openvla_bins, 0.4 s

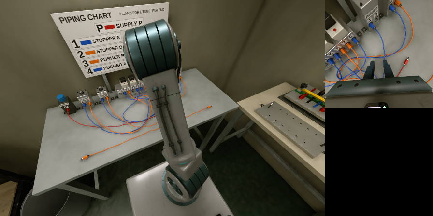R -7 -114 811, 9 28 95, 97 17 -15, 24. Base. Head -24 49. Camera 638, 0 -65 -76

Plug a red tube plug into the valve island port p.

161 141 121 129 166 172 57 128 128 128 128 128
